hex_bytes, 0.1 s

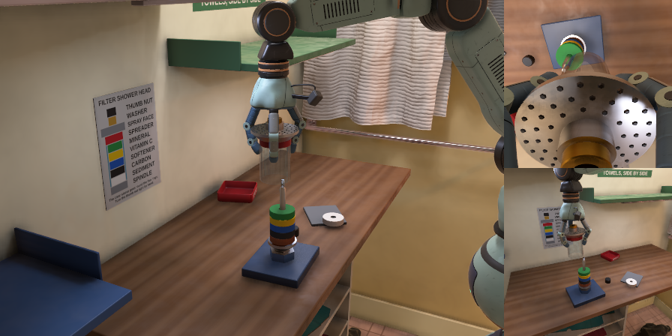R 41 312 980, 1 100 0, -88 0 -47, 59, tips 0 -40 146, 31 18 146, -31 18 146. Base. Camera 599, 0 34 94, 100 1 0

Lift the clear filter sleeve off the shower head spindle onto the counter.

8808B589D8037FF8A9B07800800800800800800800800800800800800
